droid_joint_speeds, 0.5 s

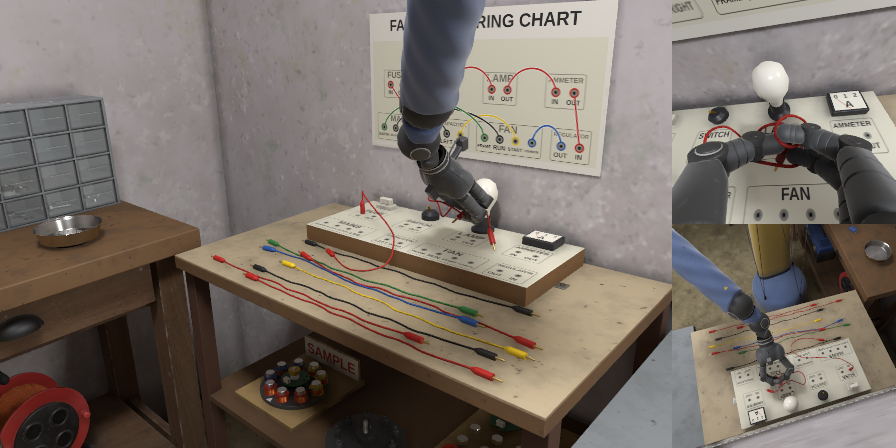R joints 82 48 -117 85 -17 -30 -139, 1005 -402 120, 73 -3 -69, -19 -97 -17, 0, tips 0 -9 159, 15 1 157, -15 13 161. Torso joints 920. Base. Camera -93 -909 496, 75 58 -32, 60 -80 -4

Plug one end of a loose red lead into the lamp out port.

[-0.07, -0.19, -0.37, -0.05, 0.95, -0.70, -0.51, 1.00, 0.000, 0.000, 0.000, 0.000, 0.000, 0.000, 0.000, 0.000, 0.000, -0.003, 0.000, 0.000, 0.000]
